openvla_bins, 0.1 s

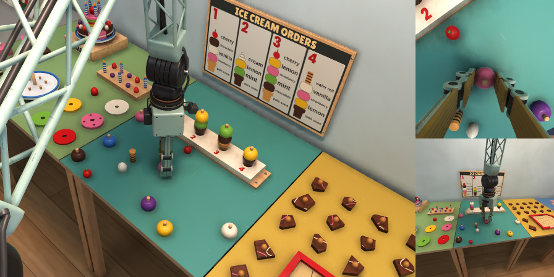R -129 76 1168, -9 74 67, 17 68 -72, 41. Camera 883, 9 -73 -67

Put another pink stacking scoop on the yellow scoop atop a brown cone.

129 125 125 128 128 128 46
